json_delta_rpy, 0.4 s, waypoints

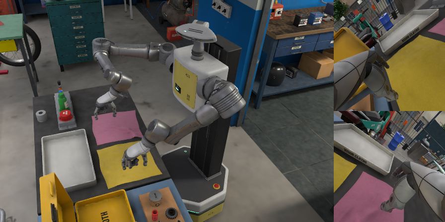R 548 -113 103, 1 -1 -100, 96 -28 1, 53, tips 11 4 134, 16 99 136, 6 47 80, -11 44 71. L 553 252 72, -1 0 -100, -98 21 1, 54, tips 11 -3 134, 16 -98 136, 6 -47 81, -11 -43 72. Base. Camera 930 1114 1108, -42 -67 -61, -86 51 3

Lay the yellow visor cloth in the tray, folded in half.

{"right": {"position": {"x": -13.4, "y": 161.3, "z": -28.0}, "rotation": {"roll": 0.3, "pitch": 0.6, "yaw": 4.7}, "thumb": {"thumb_x": -0.3, "thumb_y": -0.1, "thumb_z": 0.0}, "index": {"index_x": -0.1, "index_y": -0.1, "index_z": -0.2}, "middle": {"middle_x": 0.0, "middle_y": -0.1, "middle_z": 0.4}, "ring": {"ring_x": 0.3, "ring_y": -0.1, "ring_z": -0.3}}, "left": {"position": {"x": 0.9, "y": 1.0, "z": -0.2}, "rotation": {"roll": -0.4, "pitch": 0.0, "yaw": 0.0}, "grip": 0.51, "thumb": {"thumb_x": 0.6, "thumb_y": 0.1, "thumb_z": 0.1}, "middle": {"middle_x": 0.0, "middle_y": 0.2, "middle_z": -0.2}, "ring": {"ring_x": 0.1, "ring_y": 0.0, "ring_z": 0.2}}}
